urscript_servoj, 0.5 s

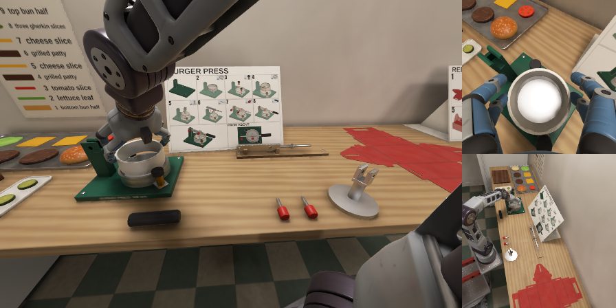R joints -33 -8 121 -17 26 114, 759 253 103, 62 26 -74, 38 -92 0, 101, tips 18 -59 146, 18 58 147, -18 59 147, -18 -60 146. Torso joints 176. Base. Head -21 31. Camera 332 158 291, 80 -31 -51, -36 -93 0
servoj([-0.5844, -0.1387, 2.1176, -0.2973, 0.4543, 1.9810])
rq_move(51)
set_thumb([0.018, -0.059, 0.146])
set_index([0.018, 0.058, 0.147])
set_middle([-0.018, 0.059, 0.147])
set_ring([-0.018, -0.060, 0.146])
set_torso([0.176])
set_base([0.000, 0.000, 0.0000])
set_head([-0.3638, 0.5406])

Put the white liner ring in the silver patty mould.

servoj([-0.5854, -0.1330, 2.1548, -0.3184, 0.4136, 2.0104])
set_index([0.018, 0.059, 0.147])
set_middle([-0.018, 0.038, 0.148])
set_ring([-0.018, -0.038, 0.147])
set_base([0.000, 0.000, 0.0001])
